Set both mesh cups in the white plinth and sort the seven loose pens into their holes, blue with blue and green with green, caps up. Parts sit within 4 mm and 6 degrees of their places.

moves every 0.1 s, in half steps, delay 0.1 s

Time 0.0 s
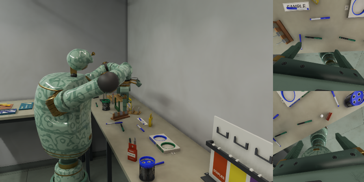C514 R484600565499600500505500400110e470547495 L485613654501600500505500400110e442560712

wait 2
R496500502502502501500
R493500507505504504500e498498499
R489500512508506506500e497496498 L498498499
R486500517511508508500e499502494
R482500522516510512500e499504492
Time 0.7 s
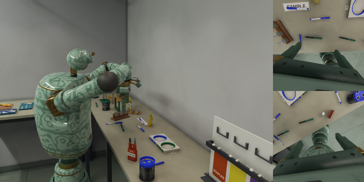C514 R483600567496600504502504400110e470547495 L485613654501600500505500400110e442560712

R477496528519514514500e497502490
R474494533522518518500e497502490
R472490539525522520500e496500492
R470484545529526525500e495502489
R469476549531532529500e497506488
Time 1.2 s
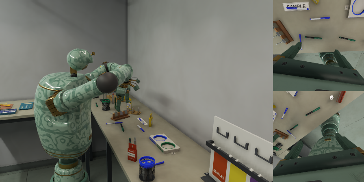C514 R476599577483595526483523404110e469547493 L485613654501600500505500400110e442560712

R469466554533536536500e496506485
R472456559534542542500e494504484
R480448559535546547500e493504483
R490436559536552553500e492506480
R505426555537556558500e494510478
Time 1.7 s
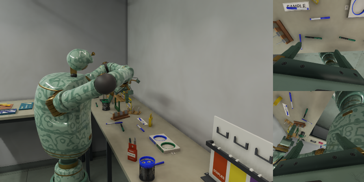C514 R469587592468571562437533429110e468548489 L485613654501600500505500400110e442560712

R518420550536560566500e492508480
R537418541536564573500e491506481
R558418532536568577500e491508479
R579422517535570582500e491508479
R596432500535572589500e491510479
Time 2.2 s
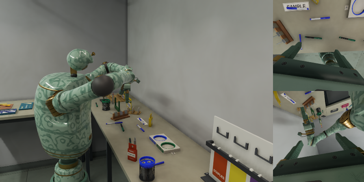C514 R479566604484527595402488487110e466549484 L485613654501600500505500400110e442560712

R610450481535572592500e491510481
R620472463534574593500
R627494443533576595500
R625516422534576596500
R617536402535578595500
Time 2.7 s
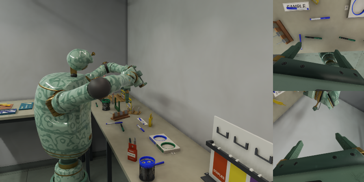C514 R511558595540508591456414527110e463550478 L485613654501600500505500400110e442560712

R603552387535580592500e488514476
R587564373535584589500e488514476
R564572364534584583500e486516475
R543576358533582581500e485514477
R518576358533582578500e483514476
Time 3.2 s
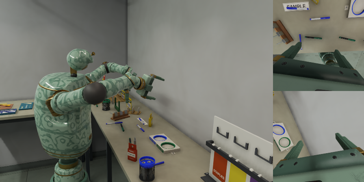C514 R535575562578538549547412492110e459554472 L485613654501600500505500400110e442560712

R495570366529578570500e484512478
R475566374526574566500e480514476
R459560386523570564500e482512480
R446550400517564559500e486514482
R438540411515558555500e482514480
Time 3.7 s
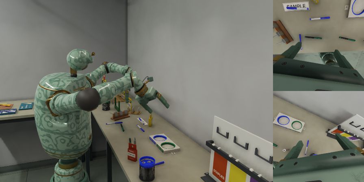C514 R530593528562578512563461433110e454559465 L485613654501600500505500400110e442560712

R434532423511550550500e483510483
R435524433509544546500e484512484
R438516443505538541500e485508487
R442510451504532535500e487510488
R449506458504526532500e488510489
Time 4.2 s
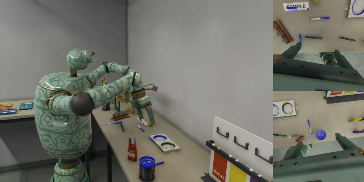C514 R513600509526596501539490409110e449562459 L485614654500600500505500400110e442560712

R454502464503522527500e489504492
R459500471501518523500e490502493
R467498474502514518500e490504493
R474496479501512516500e494504495
R480498483499508512500e498508496
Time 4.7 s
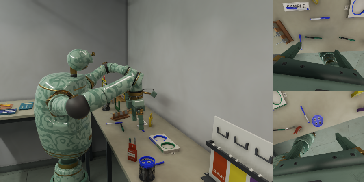C514 R502600501505600500523499403110e445564457 L485613654501600500505500400110e442560712

R485498489500506507500
R491498496
hold
hold
R509524501499504502493 L490506525500500497493
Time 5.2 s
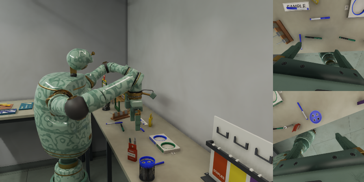C514 R499600499501600500520500402110e444565456 L485613654501600500505500400110e442560712

R518550503500508503500 L478510551499502494500e448560534
R526570509502512501500 L467516573500502493500e426586541
R532584511500516500500 L462518586500502493500
R535588510500516500500 L462518591500504493500
R536592508500516500500 L459518594501504491500
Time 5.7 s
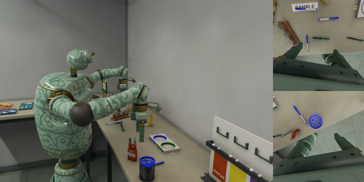C514 R506617500499600500509500400103e449572457 L478617671507600499504499400103e426577719

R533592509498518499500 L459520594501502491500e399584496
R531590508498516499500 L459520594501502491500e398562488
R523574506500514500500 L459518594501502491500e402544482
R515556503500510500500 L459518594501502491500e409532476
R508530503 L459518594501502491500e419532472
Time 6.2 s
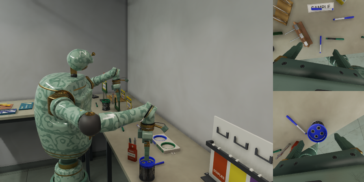C514 R514640502497600500495499400103e455583461 L467622696516599498501498400103e399598717

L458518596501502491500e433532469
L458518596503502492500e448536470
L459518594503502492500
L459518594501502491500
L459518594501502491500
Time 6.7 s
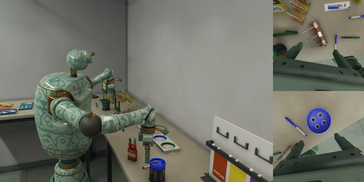C514 R514643503498600500494499400103e456585462 L456628721524597498499498400103e382608709

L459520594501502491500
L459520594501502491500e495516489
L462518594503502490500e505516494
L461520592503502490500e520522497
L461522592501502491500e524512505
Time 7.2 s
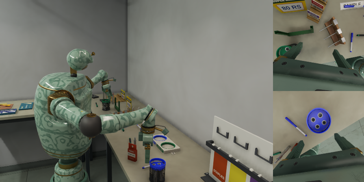C514 R514643503498600500494500400103e456585462 L445633747533594497496499400103e381615705

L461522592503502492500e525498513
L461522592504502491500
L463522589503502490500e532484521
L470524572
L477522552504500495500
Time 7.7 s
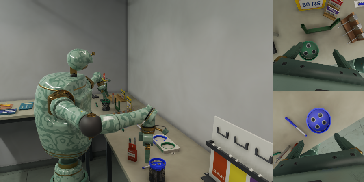C514 R514643503498600500494499400103e456585462 L435640771541591496493499400103e388615709

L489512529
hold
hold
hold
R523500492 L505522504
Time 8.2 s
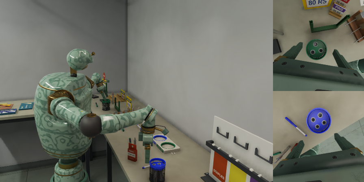C514 R514643503498600500494499400103e456585462 L433642776542591498493500400103e392613711

R547502482501500498500 L508546506e502508497
R553510481 L506554505
R549518483 L499546502
R531530488 L497528500
R512542494 L498510499500500500472
